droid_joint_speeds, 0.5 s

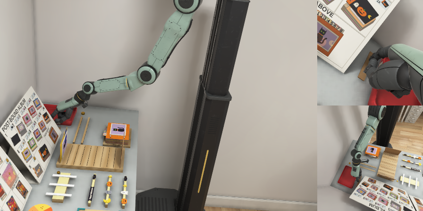R joints 17 14 55 20 -32 -30, 638 -112 24, 5 0 -100, 100 -1 5, 0, tips 42 93 113, 37 131 145, 7 48 77, -13 45 71. Torso joints 822. Base. Camera 316 1598 1071, -9 -88 -46, -99 4 12

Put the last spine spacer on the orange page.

[0.03, 0.01, -0.11, 0.09, 0.09, -0.12, 1.00, 0.000, 0.000, 0.000, 0.000, 0.000, 0.000, 0.000, 0.000, 0.000, 0.000, 0.000, 0.000, 0.000, 0.000, 0.000, 0.000]
